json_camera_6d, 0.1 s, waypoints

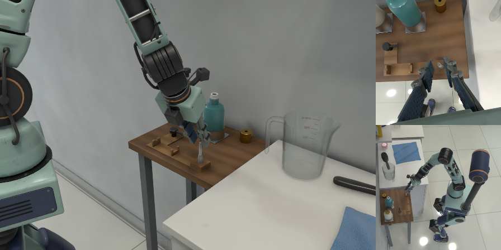R 28 33 947, 28 57 77, 85 24 -48, 26. Camera 558, -2 -89 -45
{"arm": {"position": [0.028, 0.033, 0.947], "rotation": [0.456, -0.788, 0.414, 0.845, 0.238, -0.479], "gripper": 0.026}}

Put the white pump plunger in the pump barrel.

{"arm": {"position": [0.031, 0.045, 0.961], "rotation": [0.455, -0.788, 0.415, 0.845, 0.236, -0.479], "gripper": 0.026}}
